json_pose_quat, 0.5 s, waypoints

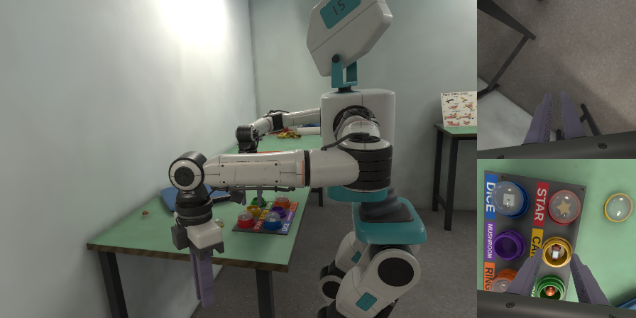R 403 60 55, 0 0 -100, 100 -3 0, 50. L 354 619 86, 1 0 -100, -73 69 -1, 16. Base. Camera 104 1090 485, 30 -92 -24, -95 -29 -9
{"right": {"position": [0.403, 0.060, 0.055], "rotation": [0.000, -0.718, -0.696, 0.001], "gripper": 0.050}, "left": {"position": [0.354, 0.619, 0.086], "rotation": [0.005, -0.395, 0.919, -0.001], "gripper": 0.016}, "base": [0.000, 0.000, 0.000]}

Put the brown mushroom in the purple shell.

{"right": {"position": [0.403, 0.060, 0.061]}, "left": {"position": [0.353, 0.621, 0.086], "gripper": 0.044}}
